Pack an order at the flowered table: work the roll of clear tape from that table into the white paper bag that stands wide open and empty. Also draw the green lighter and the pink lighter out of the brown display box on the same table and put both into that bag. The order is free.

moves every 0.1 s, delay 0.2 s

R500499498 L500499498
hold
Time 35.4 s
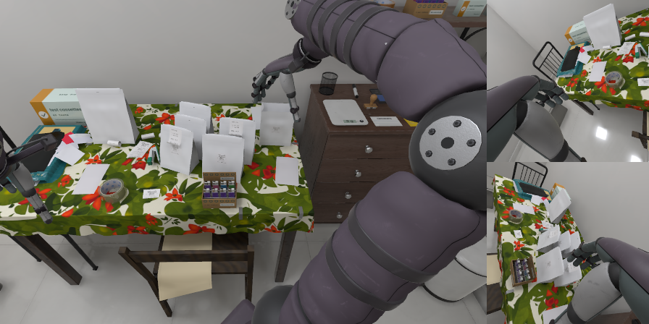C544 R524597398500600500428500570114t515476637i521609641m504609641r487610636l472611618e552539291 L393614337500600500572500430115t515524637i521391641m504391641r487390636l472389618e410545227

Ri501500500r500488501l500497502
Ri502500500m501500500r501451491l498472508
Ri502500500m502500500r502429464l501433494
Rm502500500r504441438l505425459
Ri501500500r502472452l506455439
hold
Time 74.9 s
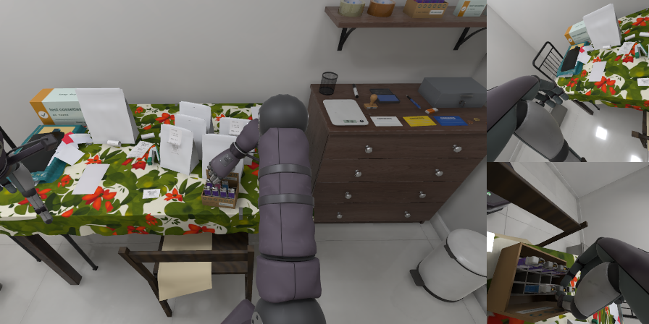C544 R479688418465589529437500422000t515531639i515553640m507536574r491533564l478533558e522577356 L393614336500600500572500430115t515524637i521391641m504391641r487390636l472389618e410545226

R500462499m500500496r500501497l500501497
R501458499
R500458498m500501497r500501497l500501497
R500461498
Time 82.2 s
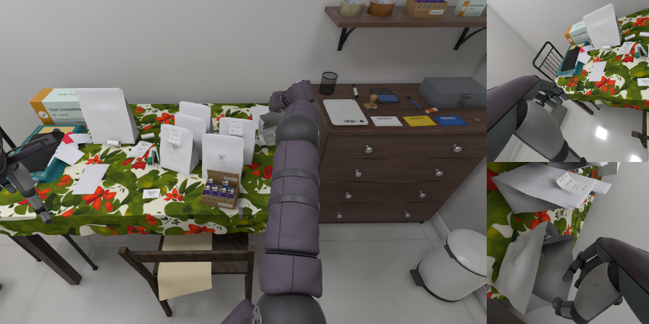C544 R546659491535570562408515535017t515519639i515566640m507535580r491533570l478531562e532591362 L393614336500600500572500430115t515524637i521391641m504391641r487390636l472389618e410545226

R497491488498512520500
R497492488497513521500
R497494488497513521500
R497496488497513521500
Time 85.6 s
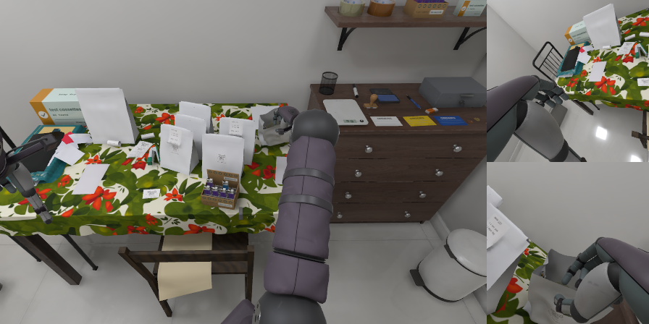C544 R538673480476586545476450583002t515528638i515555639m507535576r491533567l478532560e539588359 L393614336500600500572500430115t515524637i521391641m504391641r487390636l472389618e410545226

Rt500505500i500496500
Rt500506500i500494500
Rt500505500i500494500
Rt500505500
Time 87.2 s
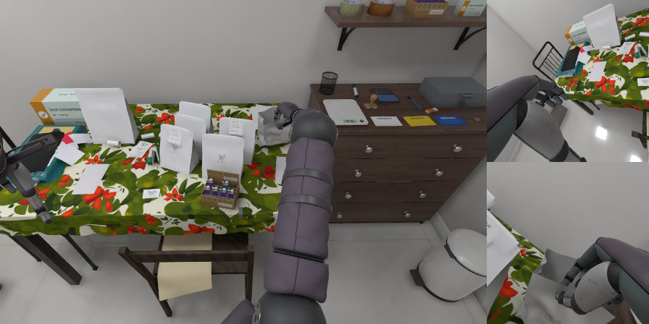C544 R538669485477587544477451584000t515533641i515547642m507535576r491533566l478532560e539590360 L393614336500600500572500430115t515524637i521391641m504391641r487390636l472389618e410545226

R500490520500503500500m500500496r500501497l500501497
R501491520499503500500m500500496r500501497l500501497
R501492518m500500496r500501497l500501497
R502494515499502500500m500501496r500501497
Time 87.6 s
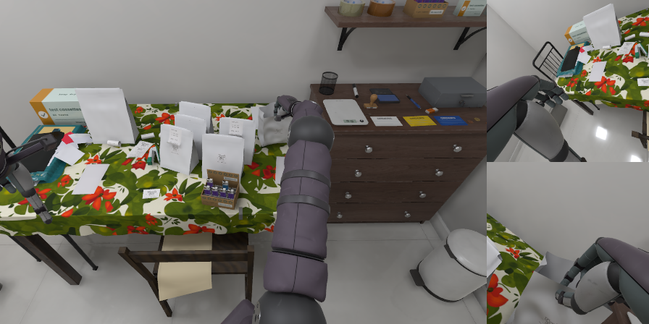C544 R538666491479587544480452586000t515533641i516547642m507535571r491534562l478533556e539595362 L393614336500600500572500430115t515524637i521391641m504391641r487390636l472389618e410545226

R501496509r500501498l499501498
Rm500501498r500502498
Rm500501498l499501499
R500497499501500500500m500501499l500501499
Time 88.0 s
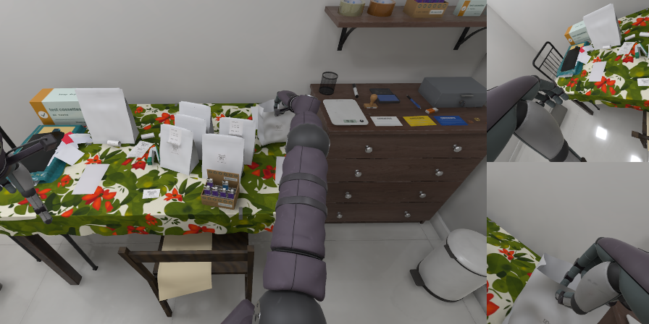C544 R530661496480588543481454587000t515533641i516547642m507536567r491536558l477534552e530597363 L384610336500600500572500430115t515524637i521391641m504391641r487390636l472389618e401541225

hold
hold
hold
R500499498
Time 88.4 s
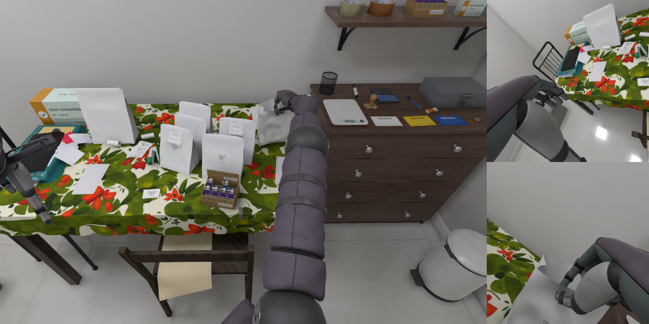C544 R538664497480588543481453586000t515533641i516547642m507537566r491537557l477535551e538601364 L393614336500600500572500430115t515524637i521391641m504391641r487390636l472389618e410545226

R500500498
Rt501510496i501492495m500500502r500498503l500499503
Rt500498498i500504497m500499506r500496508l500498505
Rt500490499i500513499m500496510r500498507l501496508
Rt500488500i500514500m500498510r500497508l501497507
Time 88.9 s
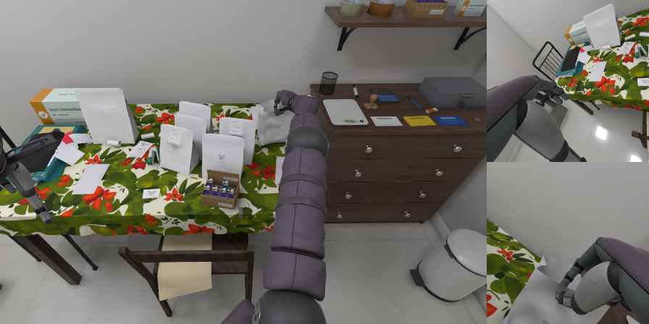C544 R539665497480588543481453586000t515534640i515548642m507537567r491535559l477535553e538601364 L393614336500600500572500430115t515524637i521391641m504391641r487390636l472389618e410545226

Rr500499506l500499506
Ri500503500m500501504
hold
R500498498t500499500i500501500
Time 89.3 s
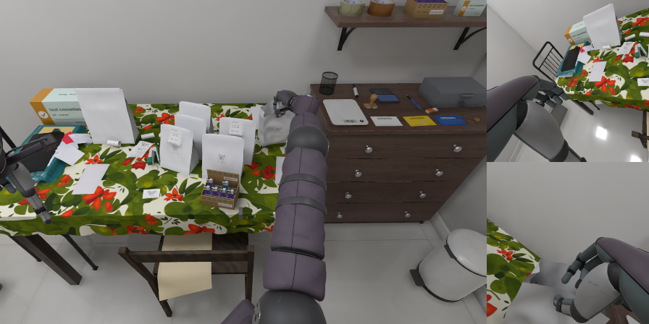C544 R539665497480588543481453586011t515523640i515562641m507535578r491532569l478531562e538601364 L393614336500600500572500430115t515524637i521391641m504391641r487390636l472389618e410545226

R500491498
R500483498t500495500i500505500
R499471497t500489500i500511500
R499463495
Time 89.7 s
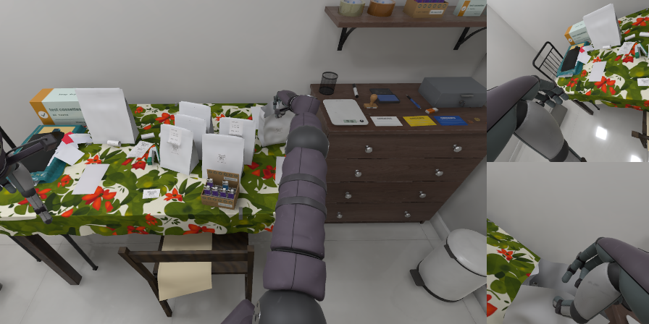C544 R539664496480588543481453586013t515521640i515563641m507535580r491532570l478532563e538600363 L393614336500600500572500430115t515524637i521391641m504391641r487390636l472389618e410545226

R499456488
R499451479
R498450466
R497452456
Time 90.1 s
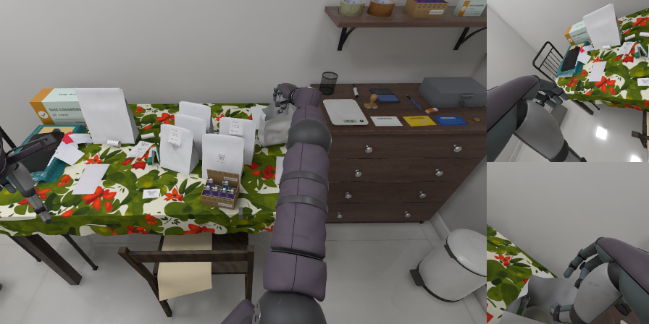C544 R530649494480588544482453586028t515511640i515574641m507535580r491532570l478532563e530586360 L384610336500600500572500430115t515524637i521391641m504391641r487390636l472389618e401541225

R497460451
R497468452
R498477459
R498483468
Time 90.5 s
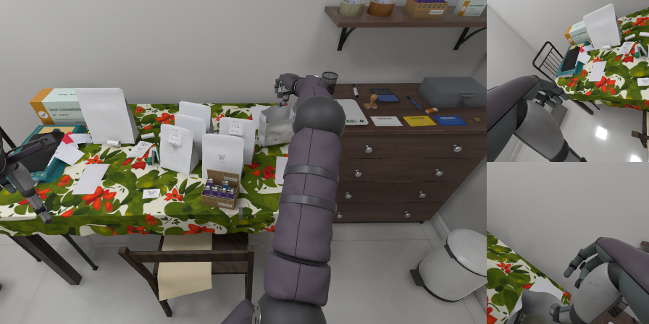C544 R538637481480587544482452586029t515511640i515574641m507535580r491532570l478532563e539569349 L393614336500600500572500430115t515524637i521391641m504391641r487390636l472389618e410545226

R498489479
hold
hold
R500499498
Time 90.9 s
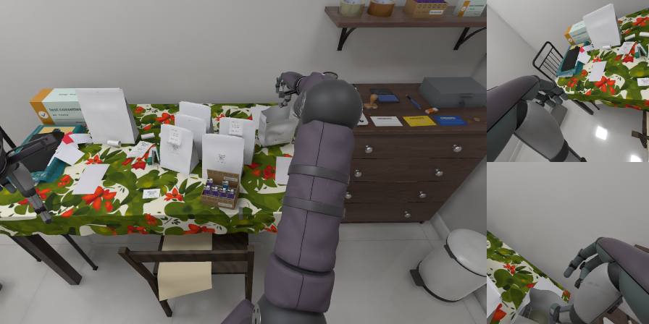C544 R537633473480588544481453586029t515511640i515574641m507535580r491532570l478532563e539562343 L393614336500600500572500430115t515524637i521391641m504391641r487390636l472389618e410545226

hold
hold
hold
hold
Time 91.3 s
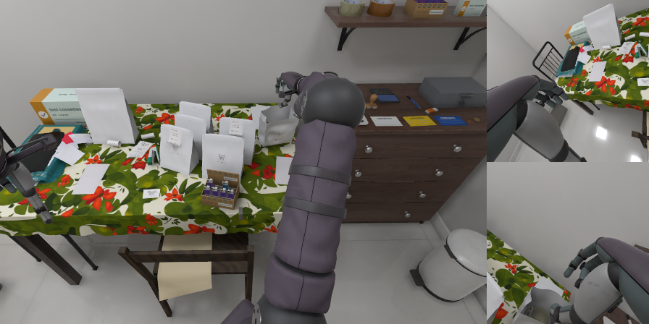C544 R537633473480588543481453586029t515511640i515574641m507535580r491532570l478532563e539562343 L393614336500600500572500430115t515524637i521391641m504391641r487390636l472389618e410545226

hold
hold
hold
hold
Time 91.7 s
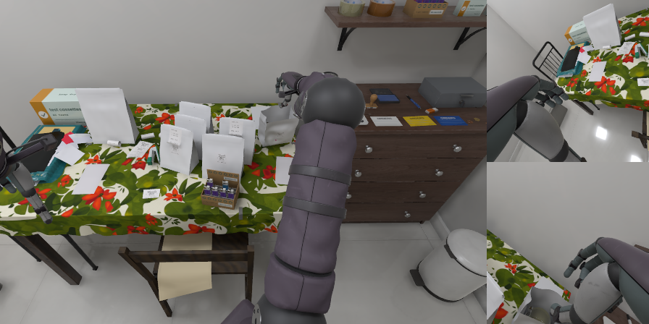C544 R537633473480588543481453586029t515511640i515574641m507535580r491532570l478532563e539562343 L393614336500600500572500430115t515524637i521391641m504391641r487390636l472389618e410545226

done
